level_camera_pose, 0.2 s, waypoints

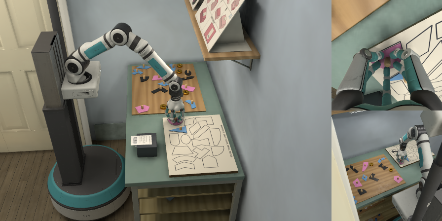R 49 1312 1659, 0 100 0, 22 0 -98, 33, tips 0 -24 147, 24 -8 146, 15 20 147, -14 20 147, -23 -8 147. Base. Camera 1353, 0 60 80, 100 1 0
R512828665500600500522500402033t500500500i500500500m500500500r500500500l500500500 B500500500

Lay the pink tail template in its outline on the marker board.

R512824665500600500522500402033i499500500r499501500
